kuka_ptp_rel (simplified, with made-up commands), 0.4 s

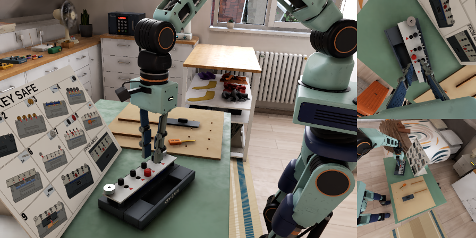R joints -28 50 30 87 -30 51 -9, 409 418 106, 1 0 -100, 98 -22 1, 25. Torso joints 438. Base. Camera 120 995 476, 33 -86 -40, -92 -38 5

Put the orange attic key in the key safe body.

PTP_REL {A1 8.94, A2 -10.58, A3 -3.73, A4 17.49, A5 4.44, A6 -9.07, A7 8.48}
GRIP(21.7)
